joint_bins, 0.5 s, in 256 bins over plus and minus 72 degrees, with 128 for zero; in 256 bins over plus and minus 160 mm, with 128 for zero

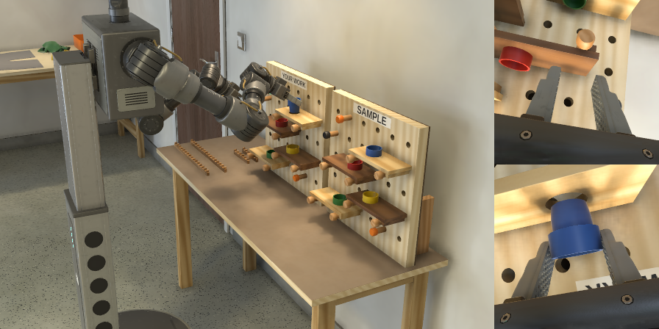R joints 53 4 -62 88 -5 -81 65, 687 19 392, 83 5 -56, -5 100 0, 49. L joints 16 8 -12 122 -36 -92 52, 563 201 327, 71 4 -70, -5 100 0, 34. Torso joints 923. Base. Camera -371 -2042 1076, 36 85 -38, 92 -39 -1

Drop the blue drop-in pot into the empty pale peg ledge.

129 129 124 127 130 130 130 95 128 128 128 128 128 128 128 79 128 128 128 128
